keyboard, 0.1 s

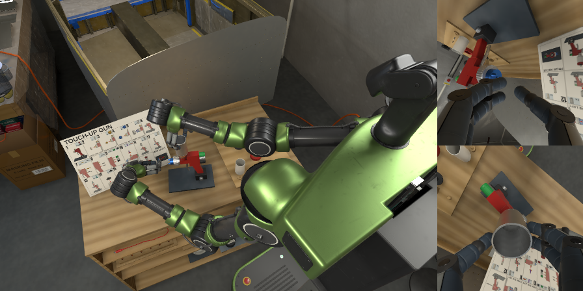R -165 878 707, 1 100 0, -48 0 -88, 44, tips 0 -30 145, 12 31 146, -12 32 146. L -283 991 668, 54 54 65, -84 25 49, 11, tips 0 15 146, 12 -13 146, -12 -13 147. Base. Camera 2066, -1 79 61, 100 1 0

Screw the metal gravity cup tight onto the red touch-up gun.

R> a1 q5 x13 thumb 0 -4 1 index 0 4 1 middle 0 4 1
